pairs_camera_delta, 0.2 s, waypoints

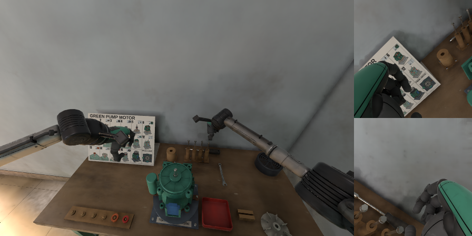R 177 100 719, 0 83 56, 11 -56 82, 10, tips 18 29 107, 18 65 108, 6 43 74, -10 40 66, -21 39 60. L -186 124 480, 1 82 57, -26 55 -79, 21, tips 17 -22 106, 17 -72 107, 7 -43 74, -10 -40 66, -21 -39 60. Base. Camera 692, 0 -82 -57

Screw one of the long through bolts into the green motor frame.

R: position x=+5 y=+18 z=+9 grip=+1 thumb thumb_x=+0 thumb_y=+0 thumb_z=+0 index index_x=+0 index_y=+0 index_z=+0 middle middle_x=+0 middle_y=+0 middle_z=+0 little little_x=+0 little_y=+0 little_z=+0 | L: position x=+0 y=+0 z=+0 grip=+1 index index_x=+0 index_y=+0 index_z=+0 middle middle_x=+0 middle_y=-1 middle_z=-1 ring ring_x=+0 ring_y=+0 ring_z=-1 little little_x=+1 little_y=+0 little_z=-1 | base forward=+0 left=+0 turn_left=+0.0
